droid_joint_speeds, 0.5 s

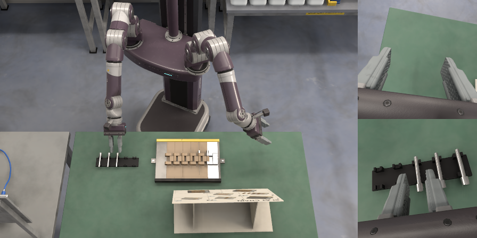R joints -20 22 55 59 -55 -5 -129, 615 33 62, 65 31 -69, 43 -90 0, 27. L joints 45 28 14 90 123 -49 109, 301 633 161, -29 61 -74, 91 42 -1, 77. Torso joints 670. Base. Camera 1252 697 1775, -46 -24 -86, -43 90 -2

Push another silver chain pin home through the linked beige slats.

[0.00, 0.01, 0.16, -0.17, 0.04, 0.00, -0.04, 0.71, 0.00, 0.00, 0.00, 0.00, 0.00, 0.00, 0.00, 0.18, 0.000, 0.000, 0.000, 0.000]
